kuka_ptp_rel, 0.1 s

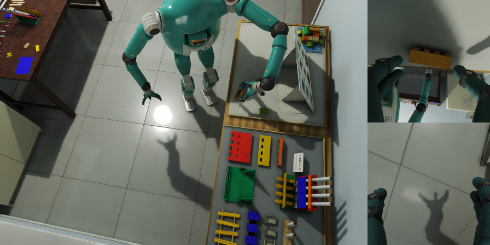R joints 8 44 -59 58 -150 17 132, 72 -418 339, 0 -1 -100, 1 100 -1, 126, tips 0 -75 146, 12 74 147, -12 74 147. L joints 94 56 -85 74 -51 78 -6, 491 150 821, -41 -43 -81, 80 -59 -9, 77, tips 0 47 145, 12 -47 147, -12 -47 147. Torso joints 426. Base. Camera 1244 -280 2304, -42 3 -91, 28 95 -10

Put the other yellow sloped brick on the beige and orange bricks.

L: PTP_REL {A1 -1.66, A2 -2.16, A3 1.17, A4 -5.85, A5 3.35, A6 4.17, A7 -3.45}
L: GRIP(77.1)
